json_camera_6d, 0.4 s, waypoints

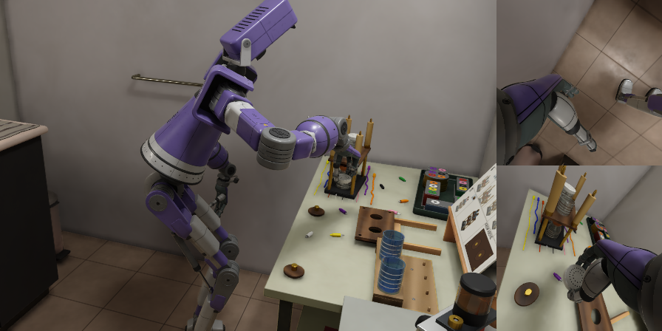R 325 38 1559, -4 93 36, 76 -21 62, 51, tips 15 13 124, 24 80 125, 6 79 125, -10 42 56. L -170 226 2207, -54 76 -37, -25 -56 -79, 96, tips 15 12 123, 21 -106 124, 4 -106 125, -13 -107 122. Base. Camera 1512, 5 -93 -37
{"right": {"position": [0.325, 0.038, 1.559], "rotation": [-0.654, -0.303, 0.694, 0.756, -0.207, 0.622], "gripper": 0.051, "thumb": [0.015, 0.013, 0.124], "index": [0.024, 0.080, 0.125], "middle": [0.006, 0.079, 0.125], "ring": [-0.010, 0.042, 0.056]}, "left": {"position": [-0.170, 0.226, 2.207], "rotation": [0.807, 0.334, -0.488, -0.246, -0.561, -0.791], "gripper": 0.096, "thumb": [0.015, 0.012, 0.123], "index": [0.021, -0.106, 0.124], "middle": [0.004, -0.106, 0.125], "ring": [-0.013, -0.107, 0.122]}, "base": [0.000, 0.000, 0.000]}

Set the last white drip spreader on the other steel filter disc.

{"right": {"position": [0.331, -0.084, 1.624], "rotation": [-0.247, -0.364, 0.898, 0.968, -0.046, 0.247], "gripper": 0.036, "thumb": [0.016, 0.031, 0.121], "index": [0.023, 0.071, 0.124], "middle": [0.006, 0.070, 0.123], "ring": [-0.010, 0.043, 0.056]}, "left": {"position": [-0.169, 0.226, 2.207], "rotation": [0.807, 0.333, -0.488, -0.246, -0.561, -0.791], "gripper": 0.096, "thumb": [0.015, 0.012, 0.123], "index": [0.021, -0.106, 0.124], "middle": [0.004, -0.106, 0.125], "ring": [-0.013, -0.107, 0.122]}, "base": [0.000, 0.000, 0.000]}
